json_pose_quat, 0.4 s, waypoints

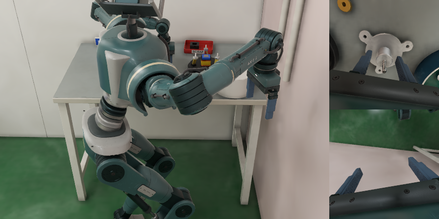R 331 -374 316, 0 0 -100, 0 100 0, 110. L 264 429 51, 0 1 -100, -94 35 0, 57. Base. Camera -213 -1224 977, 23 79 -57, 96 -29 -2
{"right": {"position": [0.331, -0.374, 0.316], "rotation": [0.000, 0.000, 1.000, 0.000], "gripper": 0.110}, "left": {"position": [0.264, 0.429, 0.051], "rotation": [0.001, -0.572, 0.820, 0.003], "gripper": 0.057}, "base": [0.000, 0.000, 0.000]}

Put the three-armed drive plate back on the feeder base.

{"left": {"position": [0.264, 0.430, 0.044], "rotation": [0.002, -0.572, 0.820, 0.003], "gripper": 0.026}}
